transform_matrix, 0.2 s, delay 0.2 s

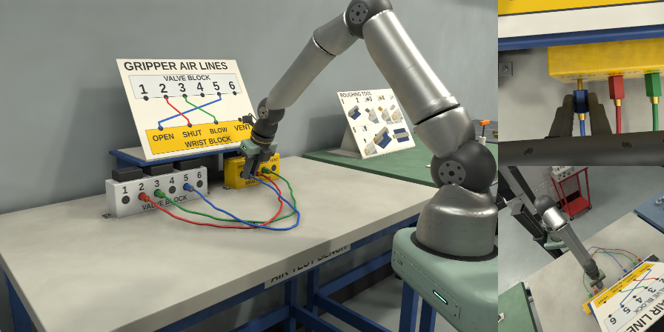R 383 -497 934, 22 -36 -91, -86 -51 0, 17. Base. Camera 594 714 1262, -17 -96 -24, -99 17 0
matrix: 0.465 -0.859 0.216 0.383 -0.777 -0.513 -0.365 -0.497 0.424 0.002 -0.906 0.934; gripper: 0.017
base: 0.000 0.000 0.000

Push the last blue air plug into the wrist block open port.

matrix: 0.465 -0.859 0.216 0.391 -0.777 -0.513 -0.366 -0.510 0.425 0.002 -0.905 0.933; gripper: 0.000
